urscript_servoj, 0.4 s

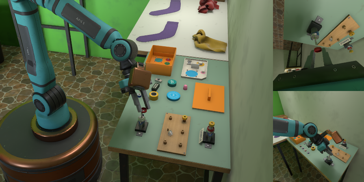R joints 23 -7 118 -29 36 46, 614 -301 108, 41 -49 -77, 76 65 0, 24. Camera 734 -1123 804, -14 79 -60, 98 18 0
servoj([0.3958, -0.1252, 2.0608, -0.5094, 0.6364, 0.7984])
rq_move(199)

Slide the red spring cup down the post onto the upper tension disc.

servoj([0.3913, -0.1363, 2.0819, -0.5150, 0.6335, 0.8089])
rq_move(206)
